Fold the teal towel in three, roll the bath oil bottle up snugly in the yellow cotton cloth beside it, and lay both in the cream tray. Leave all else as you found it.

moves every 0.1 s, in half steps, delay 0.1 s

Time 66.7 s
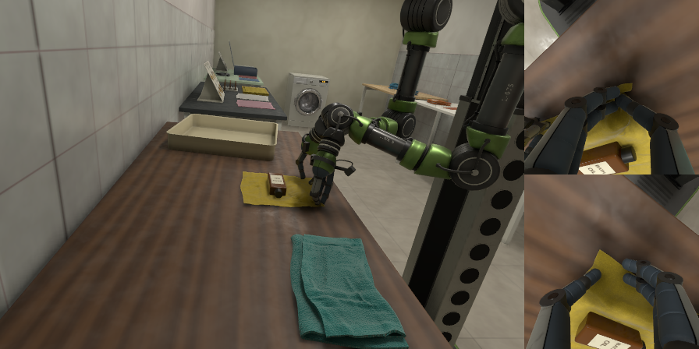C522 R553598510501600499565499424030t500477645i512523647m488523647e635551546 L556596466506599510445512417000t500515643i512503645m488503644e638551436

R499504498492500494500
R499506496t500504500i500495500m500494500
Rt500504501i500495500m500494500
R501506496t500504501i500495500m500494500
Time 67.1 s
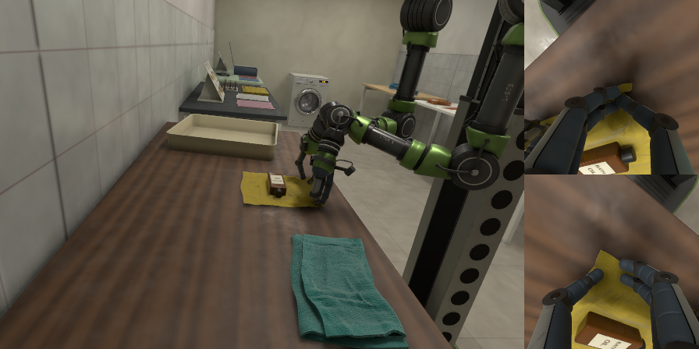C522 R553598510503600496565495424018t500482645i512517647m488516647e634551546 L556597466506599510445512417000t500515643i512503645m488503644e638551436

R501506496499500498500i500495500m500494500
R501508496t500504501i500494500m500494500
R501508496t500504501i500494500m500494500
R501508496t500504501i500494500m500494500
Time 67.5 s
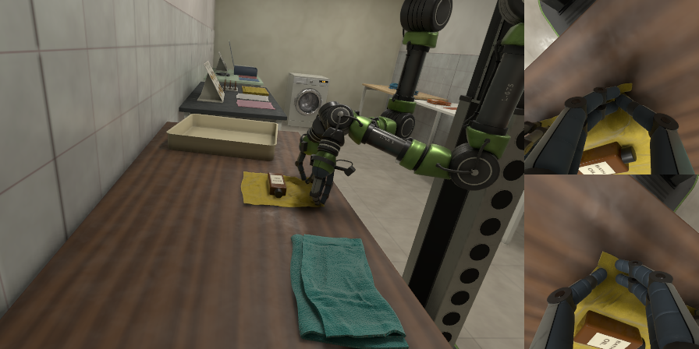C522 R552598509503600496565495424007t500487645i512512647m488511647e633551545 L556597466506599510445512417000t500515643i512503645m488503644e638551436

R501506496t500504501i500494500m500494500
R501506496t500504500i500494499m500494499
Rt500504500i500494499m500494499
R501506496t500504501i500494500m500494500
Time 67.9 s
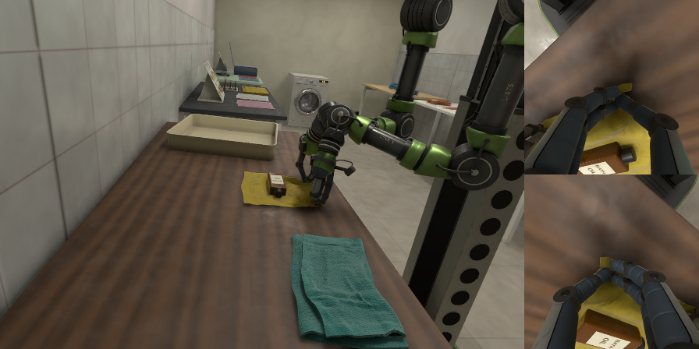C522 R552598509503600496565495424000t500493645i512505647m488503647e633551545 L556597466506599510445512417000t500515643i512503645m488503644e638551436

Rt500504501i500495500m500496500
R501506497t500504501
Rt500502499i500498499
Rt500506497i500494497m500493497 L500500500
Rt500510494i500490495m500490495
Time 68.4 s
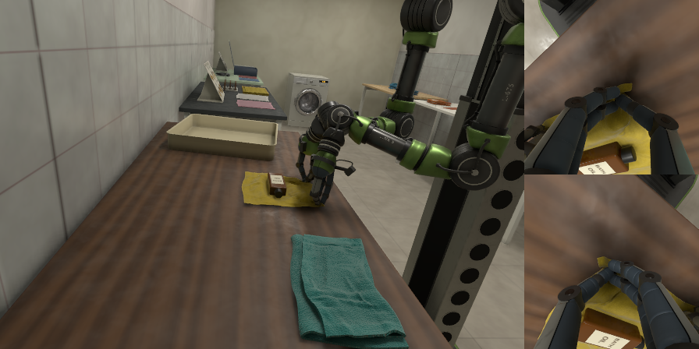C522 R552598508503600496565494424000t500494646i512504647m488503648e632551545 L556597466506599510445512417000t500515643i512503645m488503644e638551436

Rt500513494i500488495m500488495
Rm500489495
hold
R503504501
R498498501499500498500 L498492501
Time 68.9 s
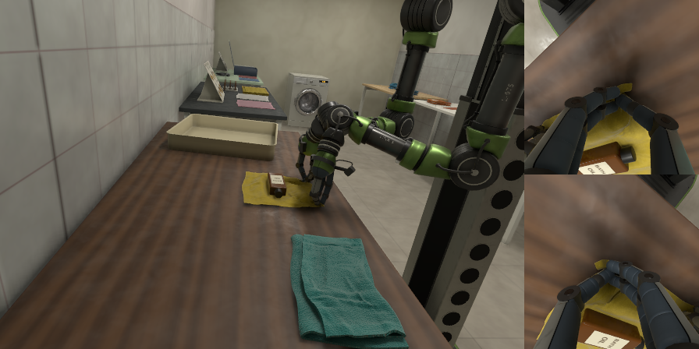C522 R552598508503600495565494424000t500495645i512502647m488501647e632551545 L555597466506599510445512417000t500515643i512503645m488503644e638551436

R494488502 L494482500
R487470500499500498500 L487468500498500501500
R481454500497500499500 L483460500
R479446501497500497500 L478454499496500499500
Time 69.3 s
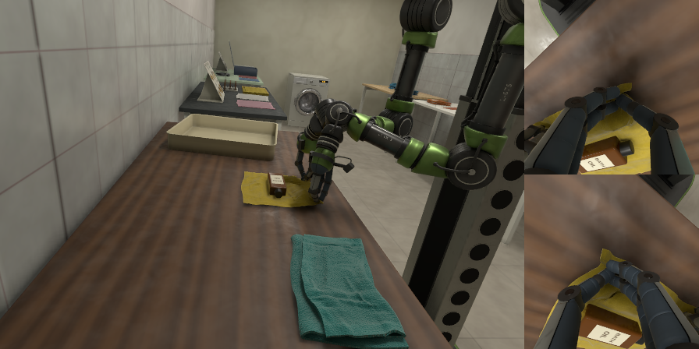C522 R549594508505600495565493424000t500496645i512501647m488501647e630551543 L553592466506599509445511417000t500515643i512503645m488503644e636551437

R479448501 L480454498
R484458501499500496500 L485464499
R490472501t500499501i500503500m500503500 L489474499498500501500
R496484499
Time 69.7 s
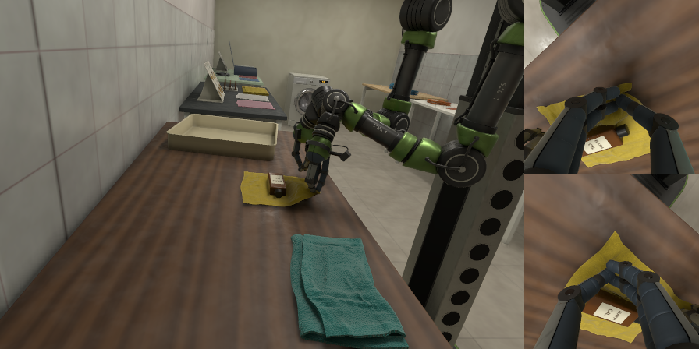C522 R546586508507600493564491424000t500495646i512503647m488503647e626550541 L550585466506600507445510417000t500515643i512503645m488503644e631550439

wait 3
Rt500500499
hold
Ri500499499m500499499
Rt500502500i500498499m500498499
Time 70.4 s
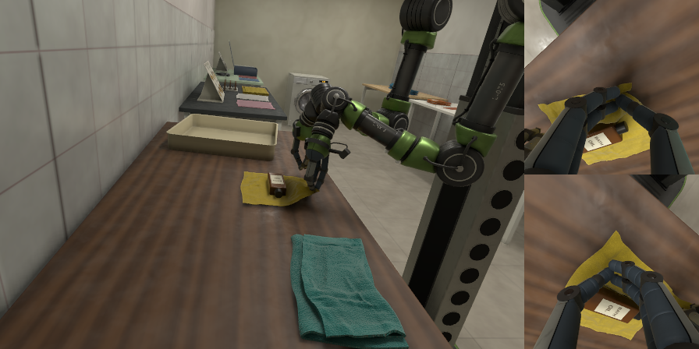C522 R546586508507600493564491424000t500495645i512504646m488504647e625550541 L550585466506600507445509417000t500515643i512503645m488503644e631550440

Rt500502499
hold
Rt500501499
Rt500502499
Ri500498499m500498499
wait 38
R504500501 L504502499
R508502499501498502500t500496500i500505500m500505500 L506508500502500499500
R515504499503496503500t500484502i500516501m500516501 L511518502504500499500
R519506500504496505500t500479501i500522500m500517500 L516524503506500498500
R525508500504494505500t500480500i500520500m500520500 L520530504508500497500
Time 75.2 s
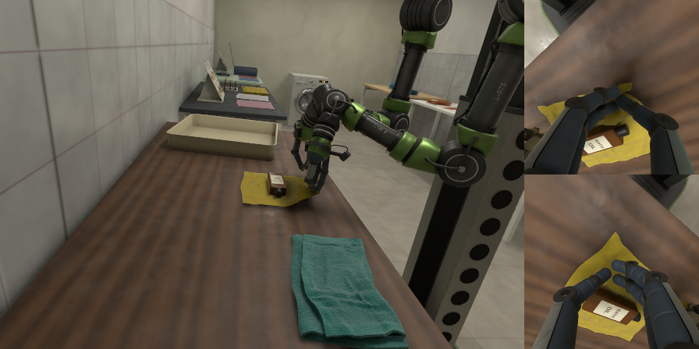C522 R548587508505600495566493425022t500480646i512519647m488517647e628550542 L551588466507599510445512417000t500515643i512503645m488503644e632551439

R525508500504494507500 L520534504509500495500
R527510499504494507500 L520534504509500495500
R525510500504494505500t500498500 L518532504507500496500
R522508501503494503500 L514526504506500498500
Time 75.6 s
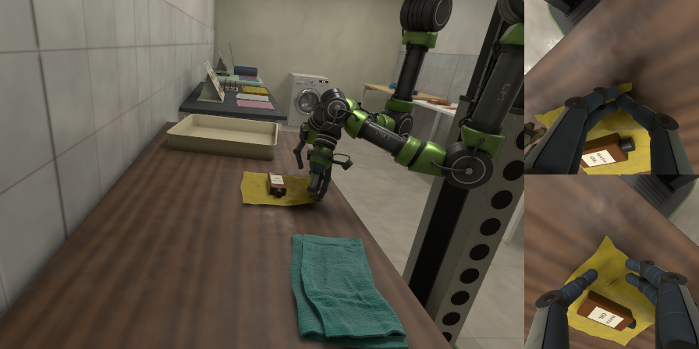C522 R552589508502600498569497428040t500471645i512528647m488528647e632551545 L555594467510598514445517418000t500515643i512503645m488503644e635551437

R513504500503496503500 L511518502
R506502500 Li500505498
R504500501 L504502501502500499500
hold
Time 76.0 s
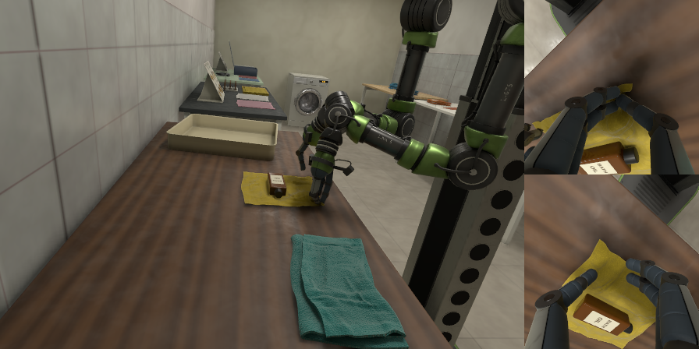C522 R553589508501600499570499428040t500471645i512528647m488528647e634551546 L556596467510598516446519418000t500515643i512503645m488503644e637551437

hold
hold
R501506502
R499516503
R496528506
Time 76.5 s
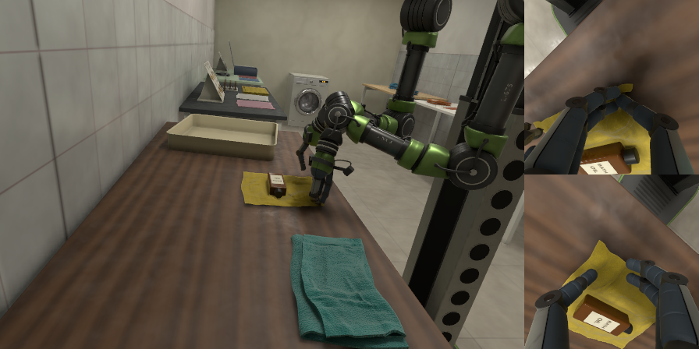C522 R553590508501600499570499428040t500471645i512528647m488528647e634551546 L556596467511598516446519418000t500515643i512503645m488503644e637551437

R496536508
R496536508 L500500500
R498532505
R499522503500500500500
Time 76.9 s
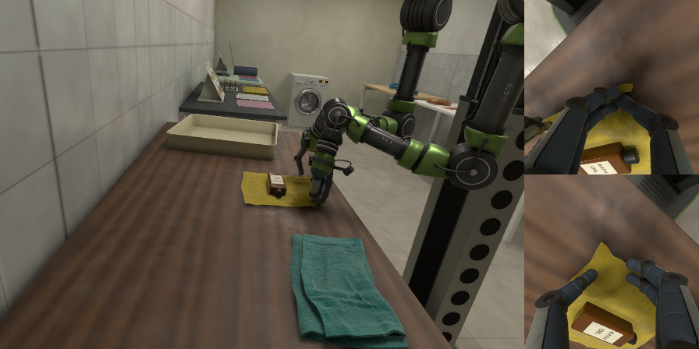C522 R552596509501600499570499428040t500471645i512528647m488528647e635551546 L556596467511598516446519418000t500515643i512503645m488503644e637551437

R501514502
hold
R502502499
hold
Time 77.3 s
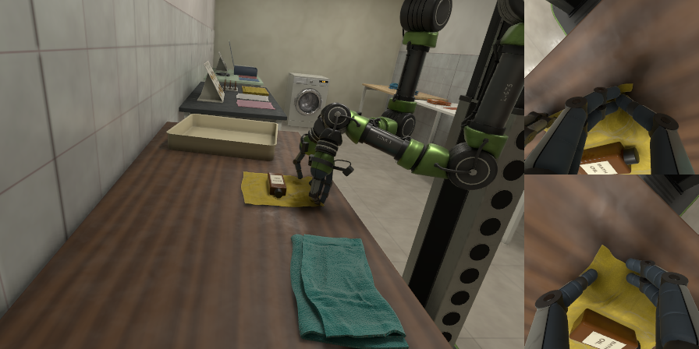C522 R552598510501600499570499428040t500471645i512528647m488528647e635551546 L556596467511598516446519418000t500515643i512503645m488503644e637551437

hold
Rt500504500i500495500m500495500 L503498501
R499504498499500498500
R499504496t500504500i500495500m500495500 L501498504
R499506496497500497500t500504500i500495500m500495500
R499506496t500504500i500495500m500495500
